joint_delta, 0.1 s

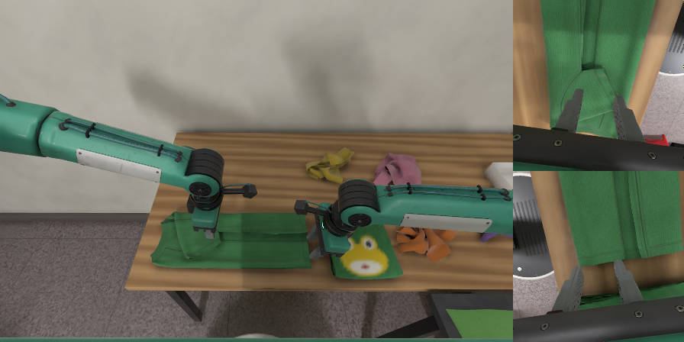R joints 67 52 -95 129 66 -68 -10, 402 -145 831, 1 24 -97, 100 0 1, 40. L joints 94 32 -115 122 80 -73 -3, 437 113 872, 0 6 -100, -100 7 0, 39. Torso joints 641. Base. Head 0 49. Camera 133 0 1429, 66 0 -75, 0 -100 0

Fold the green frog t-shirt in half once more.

R474523504513482551496497 L493438535409575479473498 B500500500
